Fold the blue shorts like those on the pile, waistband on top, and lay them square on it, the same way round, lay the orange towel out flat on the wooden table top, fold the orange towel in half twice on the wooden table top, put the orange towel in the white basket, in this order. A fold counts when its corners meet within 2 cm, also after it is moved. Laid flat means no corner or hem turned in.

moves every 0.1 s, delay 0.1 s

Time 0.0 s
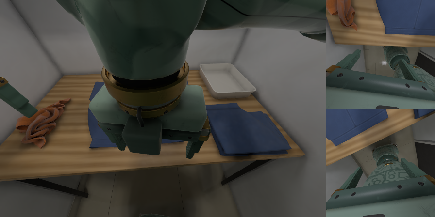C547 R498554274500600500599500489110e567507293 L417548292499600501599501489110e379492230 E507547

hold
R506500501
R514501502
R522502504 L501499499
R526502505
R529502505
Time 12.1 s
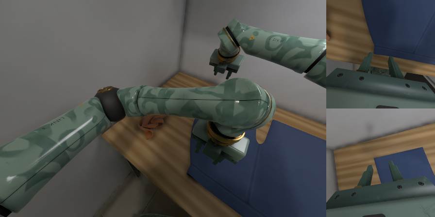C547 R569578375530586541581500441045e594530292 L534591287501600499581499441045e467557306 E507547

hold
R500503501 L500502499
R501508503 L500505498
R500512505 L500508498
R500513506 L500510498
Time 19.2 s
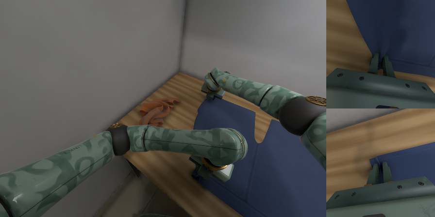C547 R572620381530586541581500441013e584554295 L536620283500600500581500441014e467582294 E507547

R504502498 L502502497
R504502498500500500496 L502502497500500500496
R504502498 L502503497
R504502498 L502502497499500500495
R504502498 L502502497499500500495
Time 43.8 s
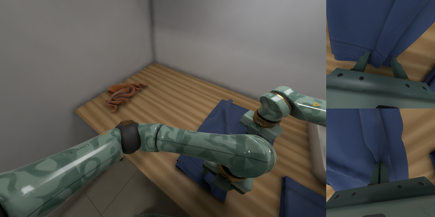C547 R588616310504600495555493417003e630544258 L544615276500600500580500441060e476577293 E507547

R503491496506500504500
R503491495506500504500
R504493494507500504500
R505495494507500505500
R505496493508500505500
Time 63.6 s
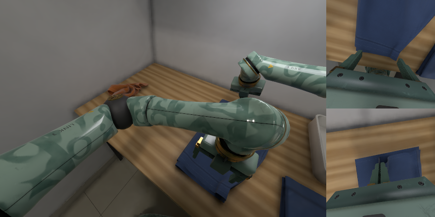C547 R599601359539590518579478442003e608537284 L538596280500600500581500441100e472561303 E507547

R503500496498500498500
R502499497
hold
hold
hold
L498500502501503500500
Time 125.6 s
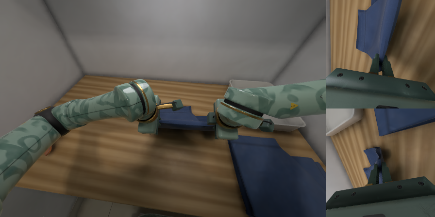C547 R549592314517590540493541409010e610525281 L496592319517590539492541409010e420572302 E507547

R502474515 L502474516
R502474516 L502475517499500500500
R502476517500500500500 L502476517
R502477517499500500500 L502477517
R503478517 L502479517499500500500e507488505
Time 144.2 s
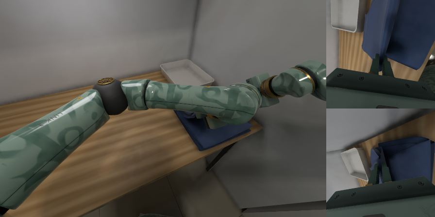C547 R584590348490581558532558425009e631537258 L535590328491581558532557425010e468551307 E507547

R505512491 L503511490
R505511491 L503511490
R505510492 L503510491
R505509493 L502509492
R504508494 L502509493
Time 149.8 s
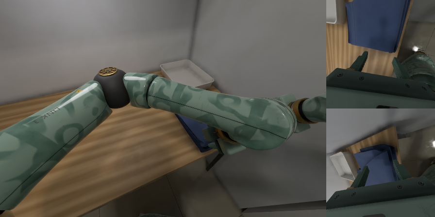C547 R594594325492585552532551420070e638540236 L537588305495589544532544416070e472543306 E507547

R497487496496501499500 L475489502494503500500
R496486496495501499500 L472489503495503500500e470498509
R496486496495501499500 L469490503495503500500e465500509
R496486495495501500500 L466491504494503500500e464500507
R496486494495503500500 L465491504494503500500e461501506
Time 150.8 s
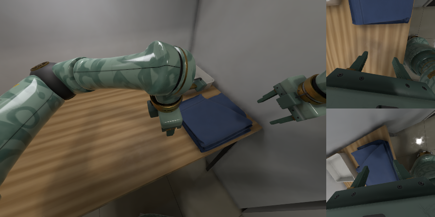C547 R590578319498594535525534409070e636532243 L502578309503597524520522405070e435543312 E507547

R493488491495504499500 L467496506497503500500e466506493
R494489491495505500500 L468497506498503500500e468507492
R494490491495505501500 L470497506498502501500e470505491
R494491490494504501500 L471497507498502501500e471503490
R494491490494504502500 L472498506499502500500e471500488
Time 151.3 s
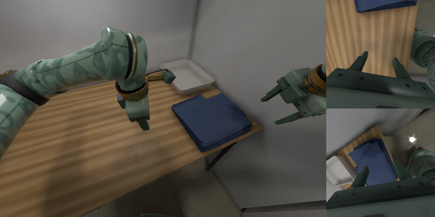C547 R587572314501597526517525405070e635529247 L484576312504598518515517403070e416546308 E507547

R493493490495505502500 L473498506499502500500e472497488
R494494490496505502500 L475498506498502500500e475498488
R494494490496504502500 L477499506498502500500e478502488
R494494491496503501500 L479499505499502500500e481503488
R495496492496503501500 L481499504499502500500e486503490
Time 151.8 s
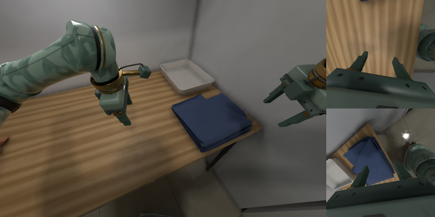C547 R584569309500599517509517402070e634526248 L471576316506599515511514402070e401547301 E507547

R497498495 L489499502
L497500501
hold
hold
R501502501 L506500499501499500500
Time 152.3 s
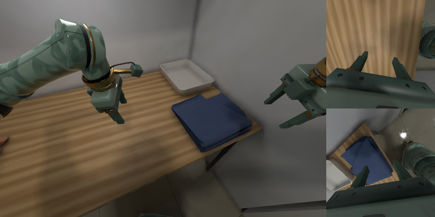C547 R583568307499599514506514401070e634525249 L466575317506599514510514401070e397548298 E507547

R502505502500499500497 L512500498501499500497
R504507503501498499500 L517501497501499499500
R504508504501498499500 L519502496501498499500
R503508504501497499500 L521503495501498499500
R504509505502497499497 L523503496501498498497
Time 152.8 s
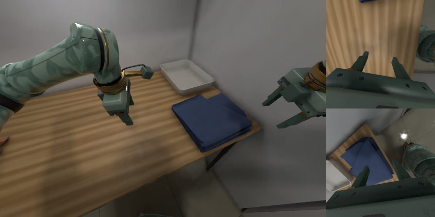C547 R584571309500599515510515402067e634527249 L475576315506598516513515402067e402547302 E507547

R505511505502497499500 L525504495501498498500e522504510
R505511506502497498497 L527504495502497498500e525505510
R505511507502497498500 L529505495502497498500
R505512506502496498497 L530506494501497498496
R505513507502496498500 L530506494501497498500
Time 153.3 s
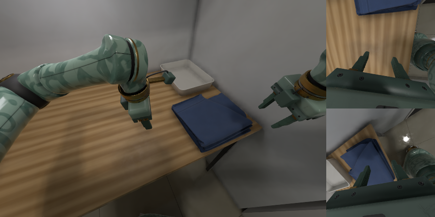C547 R587578313502598518516518403058e634529249 L489579313508598519518518403060e415548307 E507547

R505513508502496499500 L531506494502497498497e530506507
R505514508502496499500 L532508494502497498500
R505514508502496498495 L532508494502497497500
R504513508503496498500 L532508494502497497500
R504512509503496499500 L532509494502497498495
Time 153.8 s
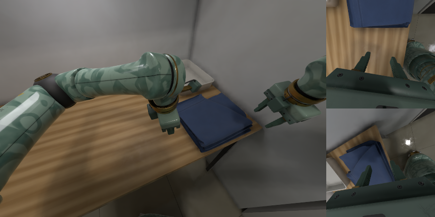C547 R589586317503598522524520405053e634532249 L507584311510597523525520405057e431550311 E507547

R504513510503496499500 L534509494502497498500e533509499
R504513511503496499495 L535509494503497498500e534510497
R504513511503496499500 L535510494503497498500e535509496
R503512510502496499500 L534510494503497498495e534508494
R502512509502496500500 L533511494503497498500e531508492
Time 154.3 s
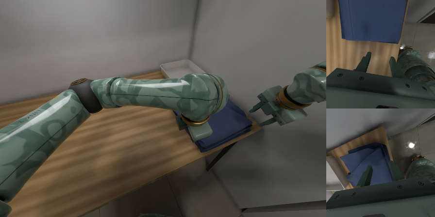C547 R591593323503596527532525409048e634535251 L526589308511595528531523408047e450554311 E507547

R502512508503496500496 L531511494503497498500e529509491
R502512505502496499500 L527512495502497498500e525511491
R502512504502497499500 L523512497502497499497e521511491
R501511504 L517512499502497499500
R501510502 L513513499502498498500
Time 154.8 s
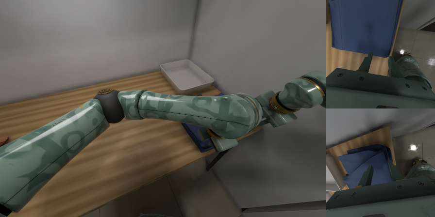C547 R592600327502595530538527412044e634538252 L540595306511594532536526411044e466558306 E507547

R500510501 L510515499
R500510501 L508515499
R500508501 L505515500
R500506500 L503514500
R500503499 L501508500
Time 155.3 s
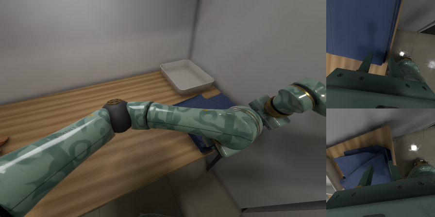C547 R593605328502595531538528412044e633540253 L545604306512593534538527412044e469565303 E507547

L500502499
hold
hold
R500503499 L500503500
R501506498 L500506500
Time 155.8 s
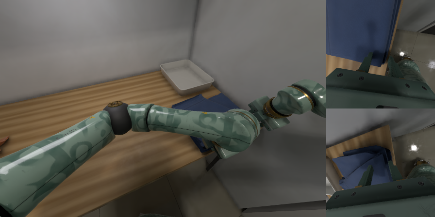C547 R593606328502595531538528412044e633540253 L546606306512593534538527412044e470566302 E507547

R501507498 L500506500
R500505499500500500496 L500505500500500500495
R499503500 L499503501
R499501501500500500494 L498501501500500500493
R499500502 L499500501
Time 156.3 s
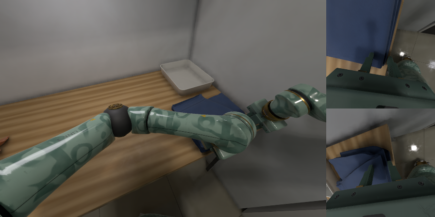C547 R593609327502595531538528412035e633541253 L546609306512593534538527412036e469568301 E507547

R498500502500500500496 L499500502500500500495
R498500502 L499501502
R499500502500500500496 L499501502500500500496
R499500502 L499500502
R499500502500500500493 L499500501500500500493
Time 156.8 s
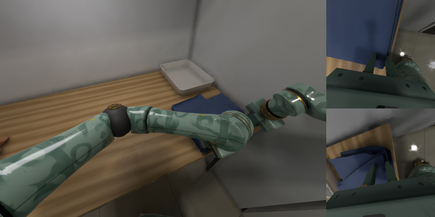C547 R592610329502595530538527412027e633541254 L545609308512593534538527412027e468569302 E507547

R499500502 L499500502
R499500502500500500497 L499500502500500500496
R499499502 L499500502
R499499502500500500494 L498500502500500500493
R499499503 L498500503
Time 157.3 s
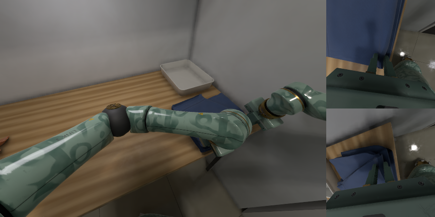C547 R592610330502595530538527412013e632542255 L545609309512593534538527412013e468568302 E507547

R499499503501500500496 L498501503500500500496
R499499503 L498501503
R499500502 L498501503
R499500502
hold
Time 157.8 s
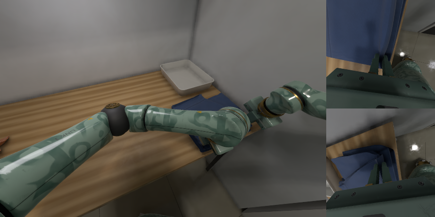C547 R591609331501595531538528412010e632542256 L544609310512593534538527412011e467568302 E507547

hold
R500500501500500500495 L499502502500499501495
R500500501500500500495
hold
hold
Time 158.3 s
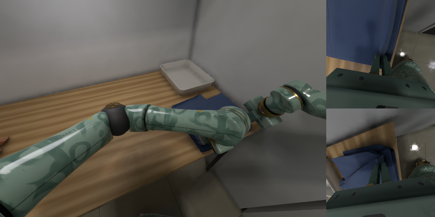C547 R591609331501595531538528412007e632541256 L544608310512593534539527412008e467568303 E507547

hold
L499502500500500500500
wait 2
R500497500 L499499500
R501495499 L499497499
R502495497 L500496497
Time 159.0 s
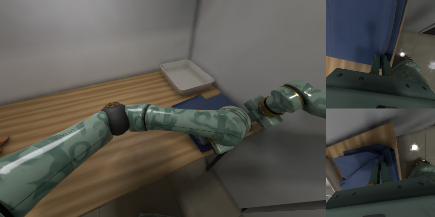C547 R591608331501595531538528412006e632541256 L544608310512593534539528412008e467568302 E507547

R502495495 L501495494
R503496493 L502496492
R503498493 L503498492
R503499493 L503499492
R503499493 L502499493
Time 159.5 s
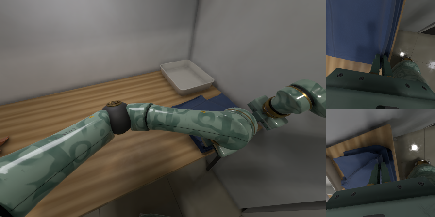C547 R592606328501595531538528412006e633540253 L545606307512593534539528412007e469566302 E507547

R503499494 L501499494
R502500496 L501499495
R501500498
hold
L500500499
Le501504498
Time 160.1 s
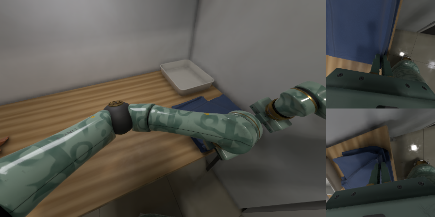C547 R593606326501595531538528412006e634540251 L546606305512593534539528412007e470566302 E507547

hold
hold
hold
hold
R501501498 L500501498
R501502497 L500502497
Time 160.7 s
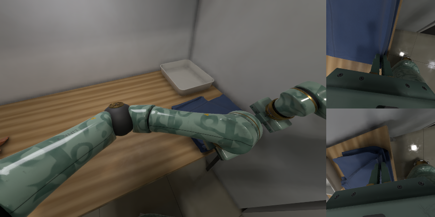C547 R593606326501595531538528412006e634540251 L546606305512593534539528412007e470567301 E507547

R501503497 L501503496
R501503497500500499508 L501504497500500500507
R501502498 L500502498
R500500499500500500510 L499500499500500500509
R500498499 L499498499
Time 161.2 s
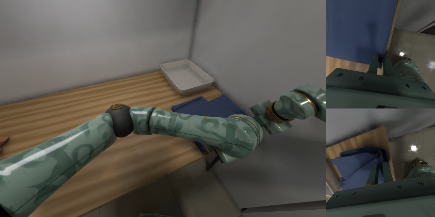C547 R594608325502595531539528412024e634541250 L547608304512593535539528412023e471568301 E507547

R500498498500500500511 L500498498500500500511
R501497497 L501497497
R501497497500500500511 L501497497500500500511
R500497497 L501497497
R500496497500500500506 L501496497500500500507
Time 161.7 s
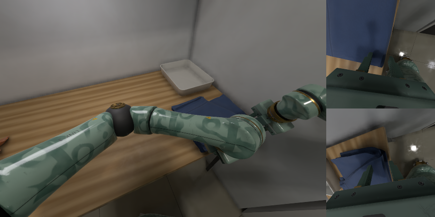C547 R594607324502595531538528412046e635541249 L547607303512593534539528412046e471567301 E507547

R501493497 L501493497
R501490497 L501490497
R500486498 L500487498
R499483499 L499483500
R495483502499500500500e497490507 L497483503499500500500
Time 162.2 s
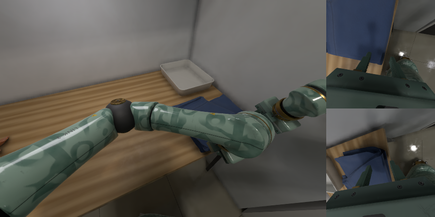C547 R595602323502595531538528412052e635539247 L548602302512593534539528412053e472563302 E507547

R491484504497500500503 L495485506498500500503
R488485507497500499500 L493487509497500499500
R485485508497500499500 L492486511497500499500
R483487509496499499500 L491488512497500499500
R483490510496499500500 L490491514497500498500
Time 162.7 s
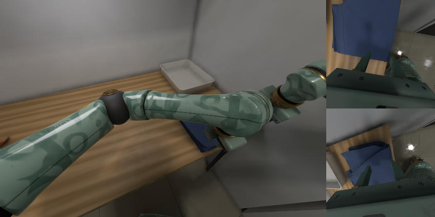C547 R589593326503596526539523411055e633534254 L544593306513594530539523411056e469558305 E507547

R481495511496500500500 L489495515497500498500e485507503
R480498512495500499500 L488498515496500498500
R479499513495500500500 L488499516496501497500
R479499514495500500500 L488499518496501497500
R479500515495500500500 L487500518496500497500
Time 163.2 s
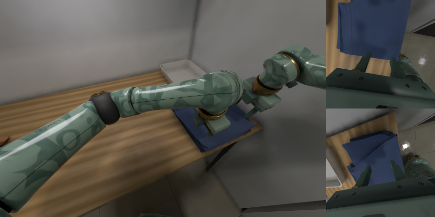C547 R578592333503598517539515409055e625531267 L538592315518596523539515409056e461561307 E507547

R478499515495501500500 L487500518496500497500
R478499515495501499500 L487499518496501498500
R479499515495500499500 L487499517496501498500
R481499515496500500500 L487499516496500498500
R482500514496500500500 L488500516497500498500
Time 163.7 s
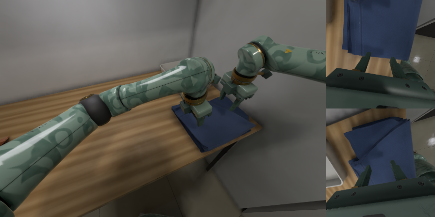C547 R567592341505600507538505408055e612530281 L531592324523596515539505408056e452564308 E507547

R483500513497500500500 L489499515497500498500
R486500511498500500500 L490499512498500498500e493506499
R492499506499500500500 L495499506499500499500
L499500502
R500499499500500500500
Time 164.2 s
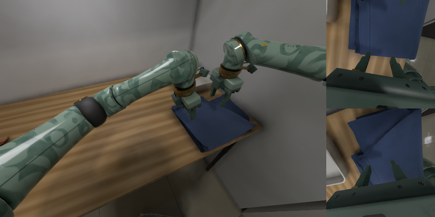C547 R560592346505600502538500408055e602530288 L526592330526596511539500408056e448566307 E507547

hold
hold
B502501500
B506501501
B511502502
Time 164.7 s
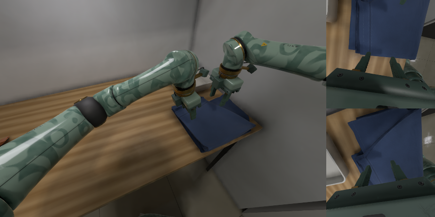C547 R560592347505600502538500408055e601530288 L526592331525596511539500408056e448567307 E507547

B514503503
B516504503
L499499499 B517504503
B516504503
B514504503
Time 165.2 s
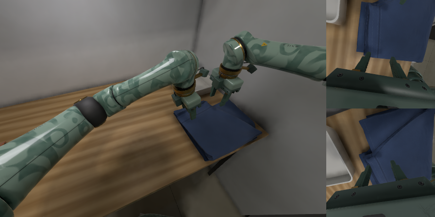C547 R560592347505600502538500408055e602530287 L526592330525596511539500408056e448566306 E507547

B511503502
B507501501
hold
hold
hold
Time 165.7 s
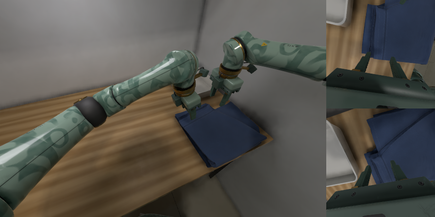C547 R560592346505600502538500408055e601530288 L526592330525596511539500408056e447566307 E507547

hold
hold
hold
hold
R498501501499500499500 L498501501499500500500
R497504504498500499500 L497504503498500500500
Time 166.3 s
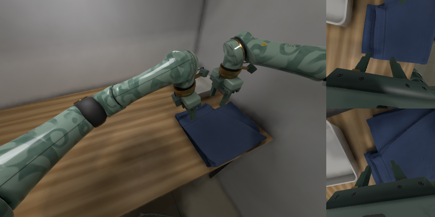C547 R560592347505600502538500408055e601530288 L526592331525596511539500408056e447566307 E507547

R495506506497500499500 L495506505497500500500
R494507506497500498500 L494507505496500500497
R494509506497500498500 L494509505495500500500
R495510506496500498497 L495510505495500500500
R496511506496500498500 L495511505495500500500
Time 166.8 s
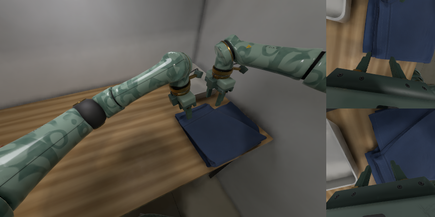C547 R557596350508600496538493408055e594531292 L523596333525597503539493408053e446568307 E507547

R496512506496499498500 L495511504494500500500
R496513504496499497500 L497511502494501499500
R497513503496500497500 L498512501495501499500
R498512502497500498500 L498512501497500500500
R499512502 L499512501
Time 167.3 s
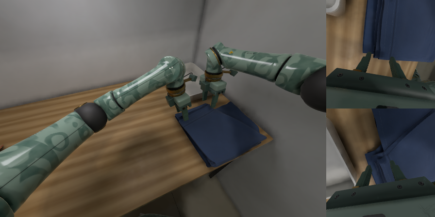C547 R555603353513598488538484409052e583535296 L521603335526596493538483409053e446571306 E507547

R499512501500500500500 L500511501
R500511501 L500510501
R500509501 L500508500
R500507500 L500507499
hold
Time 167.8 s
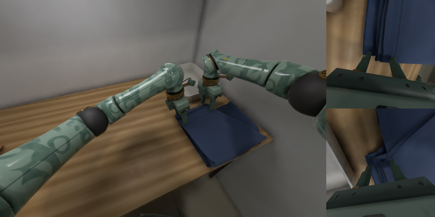C547 R555609353513598487538483409052e580539297 L521609335526596493538483409053e447574304 E507547

hold
hold
R500500500 L500500500
R500501499500500500495 L500502500500500500494
L500502499
R500500498500500500495 L500500498500500500495
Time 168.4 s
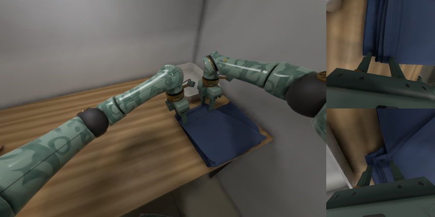C547 R555610353513598487538483409049e580540297 L521610335526596493538483409049e447575304 E507547

R501500497 L500499498
R501499497500500500495 L501500498500500500495
R501499497 L501500498
R501499497500500500495 L500499497500500500493
R501499497500500500492 L500499497
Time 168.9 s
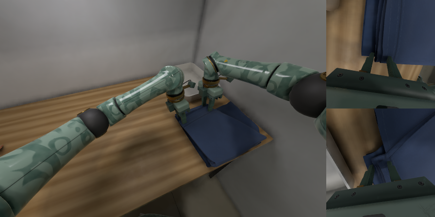C547 R555610352513598487538483409037e582540297 L521610335526596492538483409037e447575304 E507547

R501499497500500500492 L501499498500500500496
R501499497 L501499498
R501499497500500500496 L500499498500500500495
R501499497 L500499498
R501499497500500500495 L501499498500500500495
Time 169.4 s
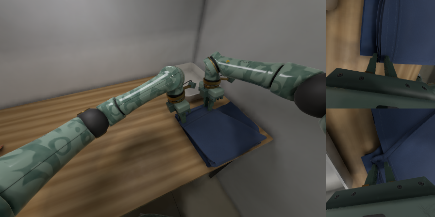C547 R556610351513598487538483409021e584539296 L522610334526596492538483409021e447575303 E507547

R501499497 L501499498
R501499497500500500494 L501499497500500500494
R500499497
R500499497500500500497 L500499498500500500497
R501499497 L500499498
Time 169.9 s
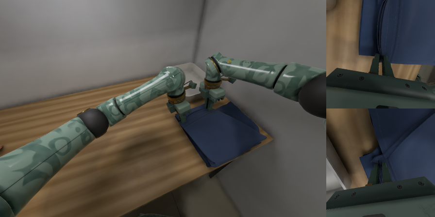C547 R557610350513598487538483409010e585539296 L522610333526596492538483409010e447575303 E507547

R502499497500500500497 L501499497500500500497
R501498498 L501499498
L500500499
R500498499 L500500500
L500499500
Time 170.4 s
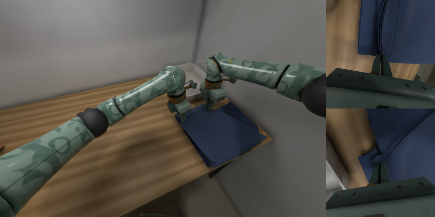C547 R557609349513598487538483409004e587538296 L522609332526596492538483409004e447575304 E507547

hold
R500499500
hold
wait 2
R500498499 L500498500
R500496499 L500496500e502501499
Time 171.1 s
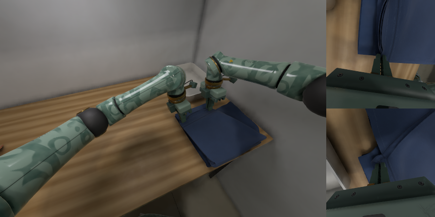C547 R557609349513598487538483409004e587538296 L522608332526596492538482409004e446575304 E507547

R500494500 L500494500
R500493500 L500493499
R500492499 L500492499
R500492499 L500491499
R500491499 L500491500
